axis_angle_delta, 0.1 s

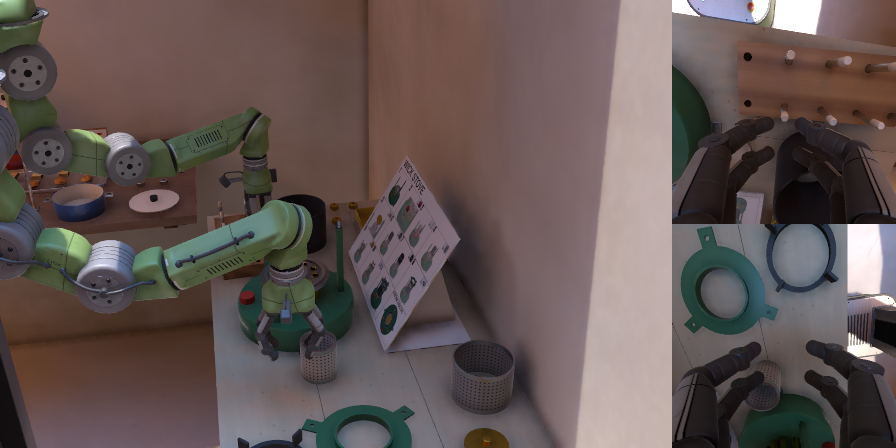R 541 -222 159, 0 -1 -100, -99 13 0, 46, tips 18 -31 147, 18 31 147, -18 31 146, -18 -31 146. L 525 359 112, 0 0 -100, -12 99 0, 21, tips 18 18 146, 18 -18 147, -18 -18 146, -18 18 146. Base. Camera 458 -1354 1034, 13 87 -48, 99 -16 -2

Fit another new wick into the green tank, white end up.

right position: 0.0 0.0 0.0; gripper: 4.6; thumb: 0.0 0.0 0.0; index: 0.0 0.0 0.1; middle: 0.0 0.0 0.0; ring: 0.0 0.0 0.0
left position: -0.1 0.1 -0.3; rotation: 0.96 0.27 0.12 0.3; gripper: 2.1; thumb: 0.0 0.0 0.0; index: 0.0 0.0 0.0; middle: 0.0 0.0 0.0; ring: 0.0 0.0 0.0
base: 0.0 0.0 0.0
